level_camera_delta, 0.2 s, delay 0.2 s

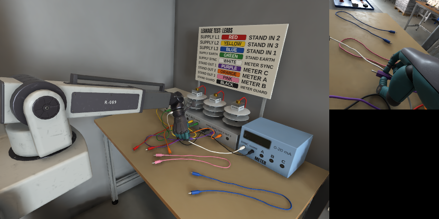R 131 508 814, 38 93 1, -17 8 -98, 0, tips 17 36 104, 20 58 104, 7 32 70, -8 28 65, -17 31 56. Base. Camera 557, 0 38 92, 100 -1 0

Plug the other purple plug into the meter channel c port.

R508499493500500500500t501509495i501491494m500500499r500500499l501500501 B500500500
